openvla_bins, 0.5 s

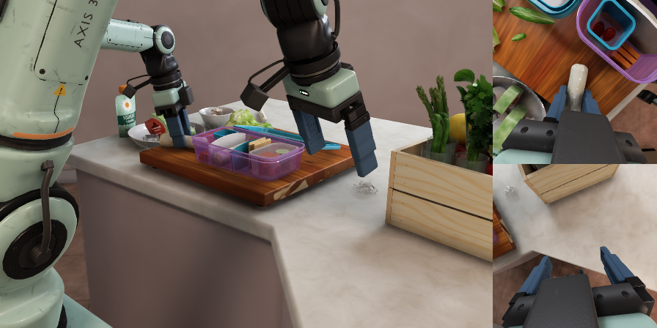R 125 -15 785, 31 81 50, 53 29 -80, 94. L -144 -57 1316, 22 91 34, -22 39 -89, 33. Camera 443, 0 -94 -33

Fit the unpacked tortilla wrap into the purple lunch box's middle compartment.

128 128 128 128 128 128 255 128 114 121 128 126 127 63
